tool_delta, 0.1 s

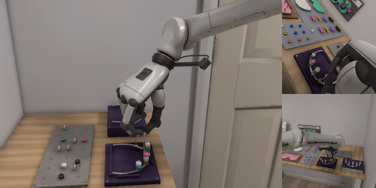R 8 377 674, -1 100 0, -81 0 -59, 0, tips 24 52 155, 26 80 157, 9 64 89, -14 61 80, -31 59 73. Base. Camera 440, 0 36 93, 100 -1 0

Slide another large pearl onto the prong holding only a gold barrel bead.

R500500506500500500500t501506497i501494497m500500500r500500500l501500501 B500500500
